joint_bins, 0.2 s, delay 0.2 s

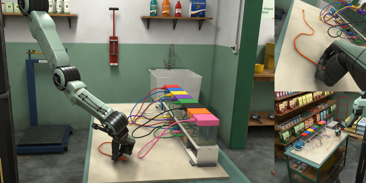R joints 65 33 43 32 -96 -106, 375 -388 12, -13 14 -98, 74 67 0, 0, tips 24 46 130, 25 63 132, 8 55 74, -13 53 66. Torso joints 821. Base. Camera 31 -1440 595, 37 90 -24, 93 -37 2

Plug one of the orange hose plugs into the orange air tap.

128 128 129 128 127 129 47 127 111 130 125 147 131 128 128 134 128 127 134 128 128 128 128
